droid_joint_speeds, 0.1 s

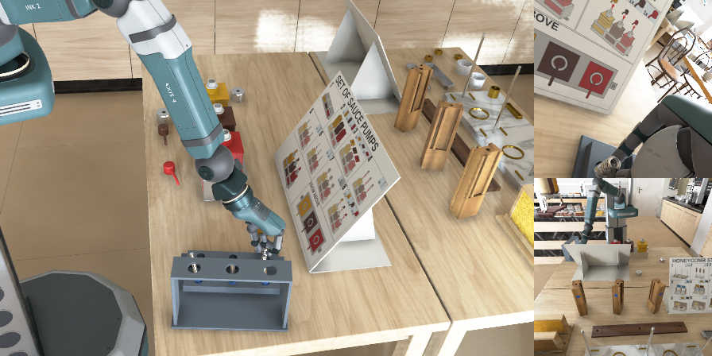R joints 51 62 94 -13 0, 456 -466 855, 0 0 -100, 63 -78 0, 2, tips 15 33 124, 16 57 126, 6 44 69. Torso joints 759. Base. Camera 24 -1144 1723, 41 65 -64, 88 -48 7

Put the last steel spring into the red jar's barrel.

[0.00, -0.09, 0.05, 0.04, 0.00, 1.00, 0.000, 0.000, 0.000, 0.000, 0.000, 0.000, 0.000, 0.000, -0.009, 0.001, 0.000, 0.000, 0.00]
